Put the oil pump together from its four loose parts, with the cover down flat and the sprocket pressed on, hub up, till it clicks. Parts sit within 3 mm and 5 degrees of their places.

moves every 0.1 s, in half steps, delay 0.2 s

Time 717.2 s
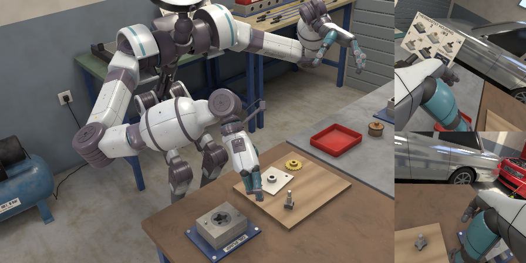C532 R526677449528596494493496400042t522514651i523598646m509555593e403662496 L607637554469561427405488530119t521513652i530370654m506370654e618680685

R537524512500504494500t499498501i500499498m500500501
R518518503t500501496i500500499
R504512498t500505495i500498501m500500499
Rt501510496i501492500m500499496
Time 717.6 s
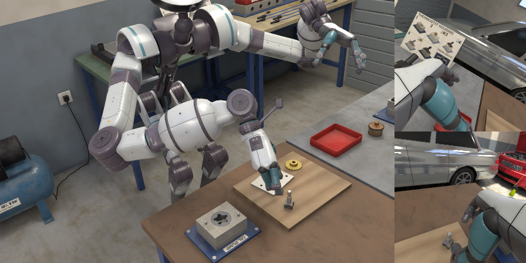C532 R540681455536593491487496401033t523521645i523593641m509555592e413667496 L607637554469561427405488530119t521513652i530370654m506370654e618680685

Rt500499498i500500497m500499500
Rt500497500i500502500m500500501
R500500500t500494499i500506499m500501502
R504506500t501501495i501499495
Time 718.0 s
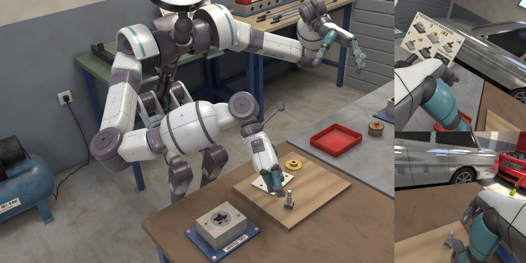C532 R540682454537593491487496401025t523527639i524590641m509554591e413668497 L607637554469561427405488531119t521513652i530370654m506370654e618680685

R508516498500500498500t501506494i501495494
R512532495t500509496i501491496
R516542495t500509498i501490499
R518544497i501495500
